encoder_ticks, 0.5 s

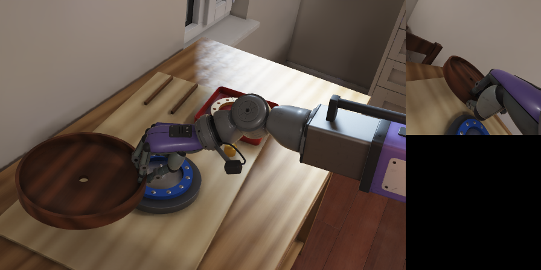R joints 15 84 79 47 -37 -57, 759 -85 901, 38 10 -92, 89 24 40, 0, tips 15 39 121, 24 53 121, 6 53 123, -8 28 67, -16 30 58. Torso joints 601. Base. Camera 572 487 1484, 12 -77 -62, -97 -23 10
2222,3003,79,2581,1629,1404,0,15,39,121,24,53,121,6,53,123,-8,28,67,-16,30,58,601,0,0,2048

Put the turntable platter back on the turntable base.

2357,2996,39,2679,1530,1261,0,25,86,84,17,28,107,3,25,102,-8,29,63,-16,31,58,601,0,0,2048
